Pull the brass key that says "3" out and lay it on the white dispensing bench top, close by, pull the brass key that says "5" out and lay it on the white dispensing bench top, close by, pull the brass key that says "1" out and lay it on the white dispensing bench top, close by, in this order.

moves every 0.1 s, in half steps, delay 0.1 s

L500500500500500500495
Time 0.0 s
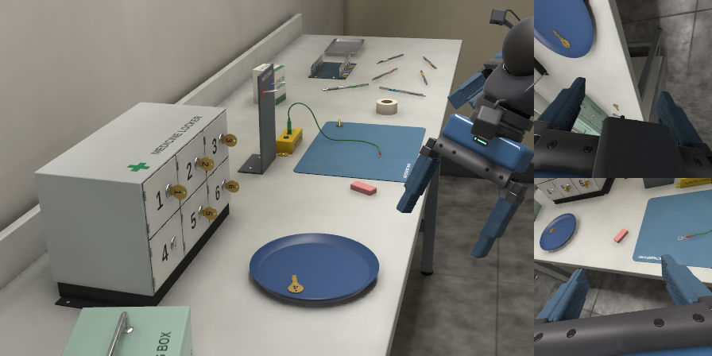C524 R578600550419554478489522597094e703560580 L544603438456589486571524434094e643570470

L492498512508492503500
L477494530518480510487
L463492550529466515500
L451488564538456519484
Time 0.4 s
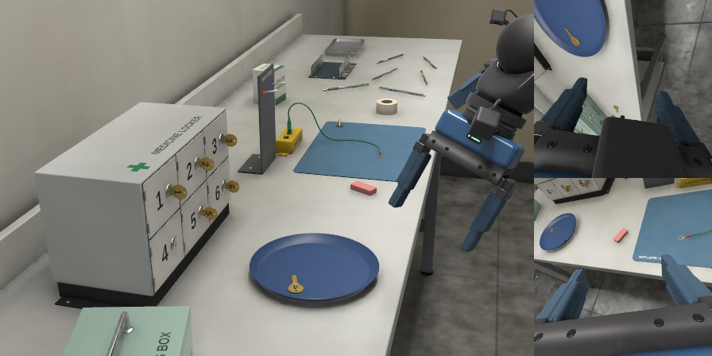C524 R578600550419554478489522597094e703560580 L539602444452587490578537450081e642570469

L444486571544450521500
L443486572547450520492
L444488575549450517500
L444488575552452516491
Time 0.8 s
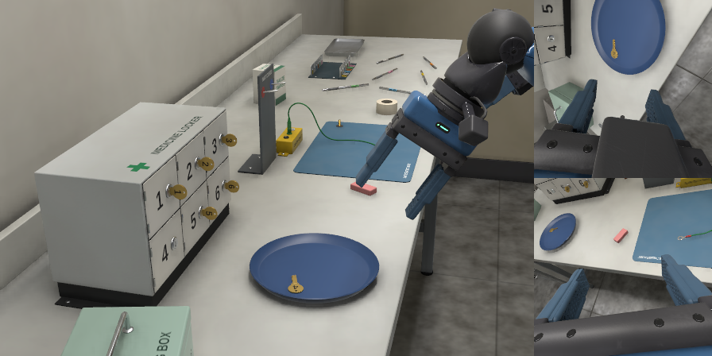C524 R578600550419554478489522597094e703560580 L527599460442582499582558498066e638570468

L445486574553454515500
L445486574554454513492
L444486575557456512500
L445486574558458511492
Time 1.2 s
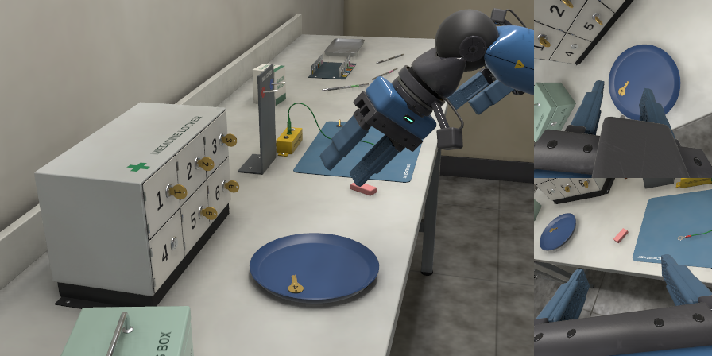C524 R578600550419554478489522597094e703560580 L514596477433573509567556549049e632571467

L445486574559460509500
L445486574560460507493
L446486572560462505500
L447486570561466503496
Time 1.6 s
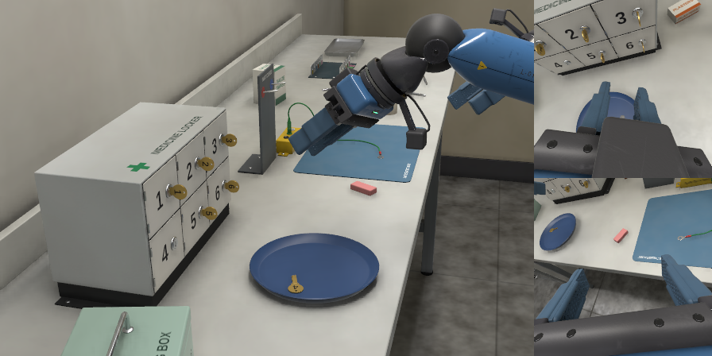C524 R578600550419554478489522597094e703560580 L502594493425563518544528586034e624570469

L455486559552474502500
L467490541538480502500
L481494524523488501500
hold
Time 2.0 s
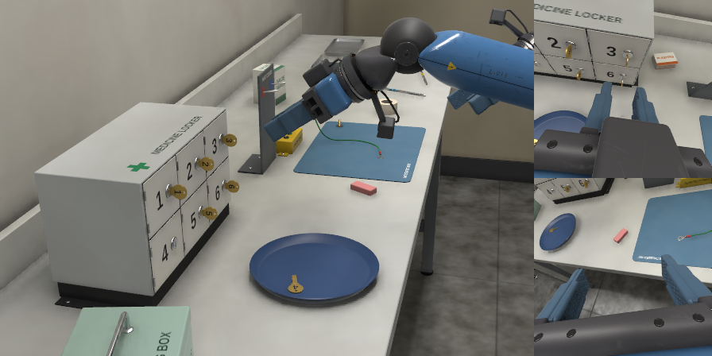C524 R578600550419555478489522597094e703560580 L494592503420556524529500596030e618569471

L500498500502500501500
L501500498
hold
L484500506
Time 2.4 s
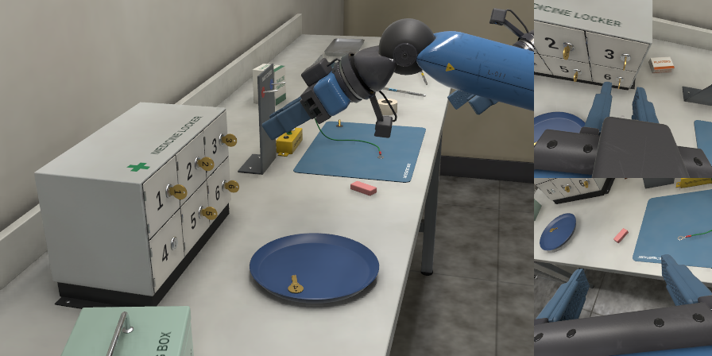C524 R578600550419554478489522597094e703560580 L494591503420555524529500596030e618569471

L459498513
L443504516
L437516517
L445522516
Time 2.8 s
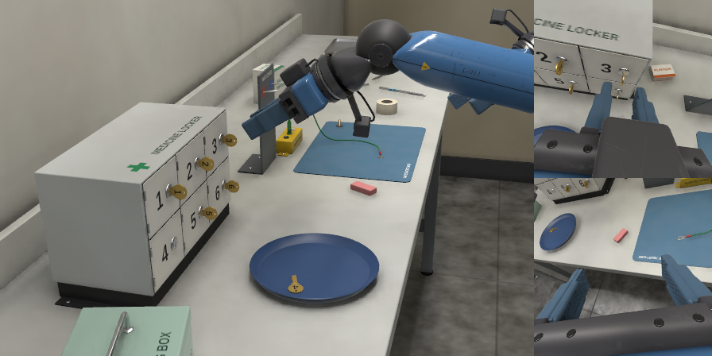C524 R578600550419554478489522597094e703560580 L483593506420555524529500596030e607567473

L462520513
L481512506
L494502501
hold
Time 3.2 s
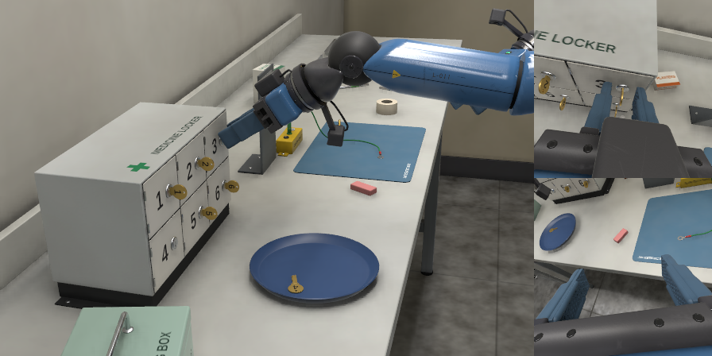C524 R578600550419555478489522597094e703560580 L478596508420555524529500596030e602565475

hold
L500500500500500500470
hold
hold
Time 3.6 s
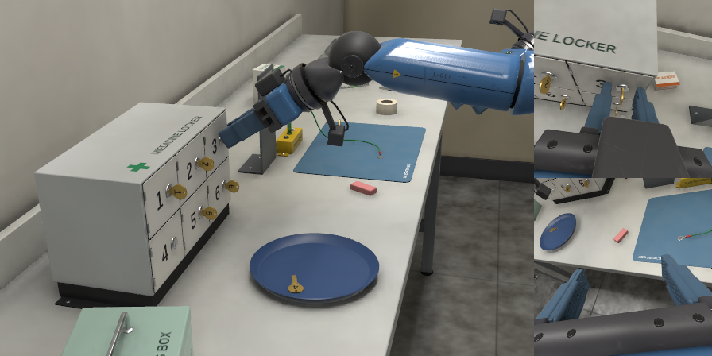C524 R578600550419554478489522597094e703560580 L478596508420555524529500596024e602565475

L500500500
hold
hold
hold
L509500497
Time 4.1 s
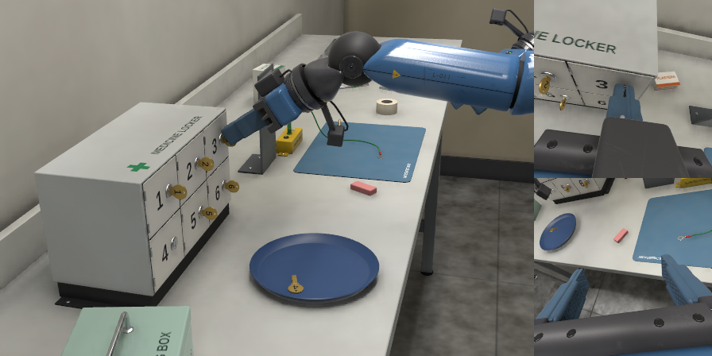C524 R578600550419554478489522597094e703560580 L478596508420555524529500596001e602565475

L525500493
L536500490
L540500488498500499500
L531500490
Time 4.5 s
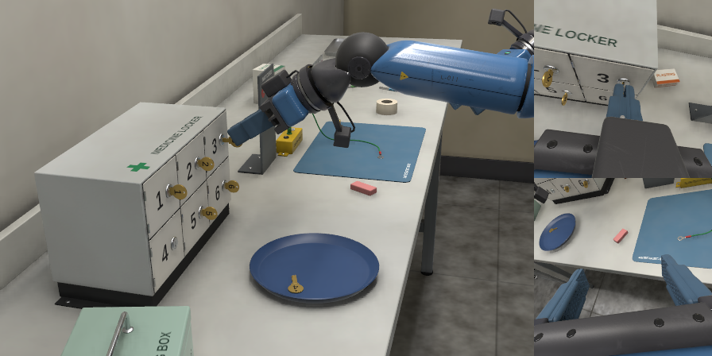C524 R577601550419555478489522597094e703560580 L482596507420555524529500596001e608567473

hold
L500498500
hold
hold
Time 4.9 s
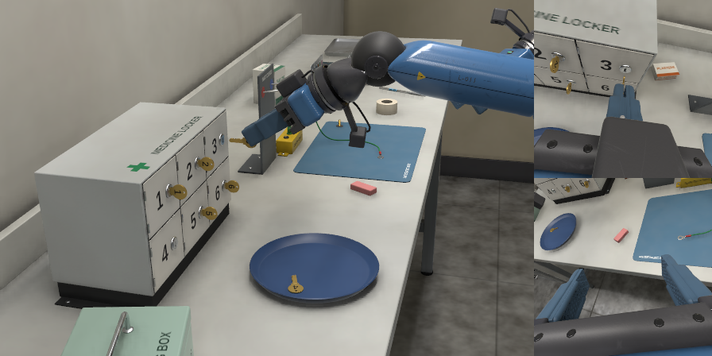C524 R578600550419554478489522597094e703560580 L485596506420555524529500596001e609567473

hold
hold
L503498499
hold
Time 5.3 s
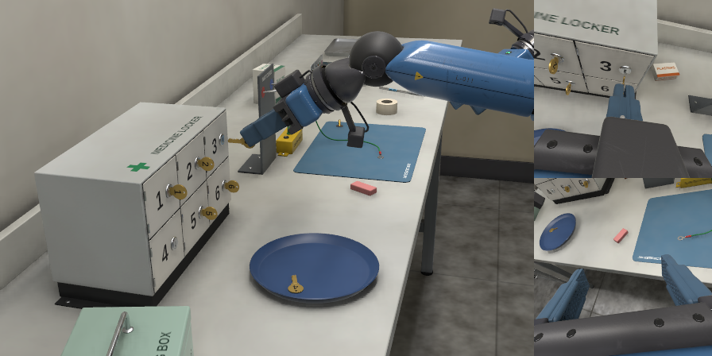C524 R578600550419554478489522597094e703560580 L485596506420555524529500596001e609567473

hold
L503502499
L515516496
L527536492501500498500
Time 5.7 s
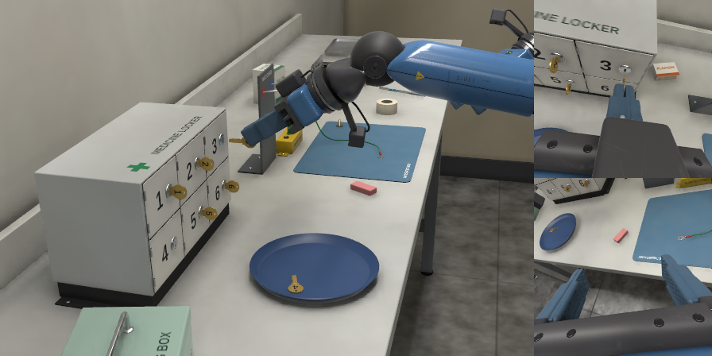C524 R578600550419555478489522597094e703560580 L486597506420555524529500596001e611568472

L528562495508500491500
L520582502514500483500
L513592506517502475500
L507592507520502475500
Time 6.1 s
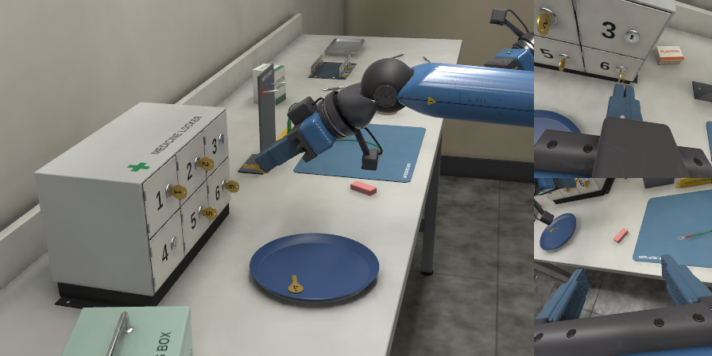C524 R578600550419554478489522597094e703560580 L491612505426561528529491595001e611568472

L504576505516502480500
L505558503510502485500
L503538502506500492500
L504526501502500497520
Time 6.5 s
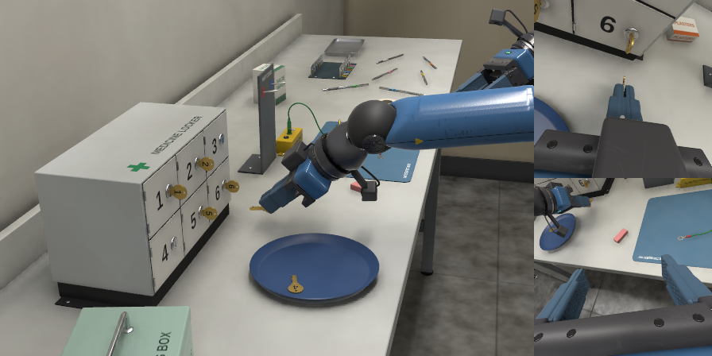C524 R578600550419555478489522597094e703560580 L492627506435567536527477593001e606566472

hold
L500502500
hold
hold
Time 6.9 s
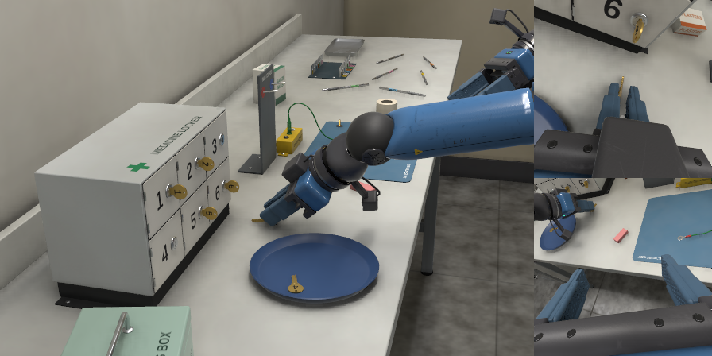C524 R578600550419554478489522597094e703560580 L492630506435567536527476593021e605566472

hold
hold
hold
L500490490500500500511
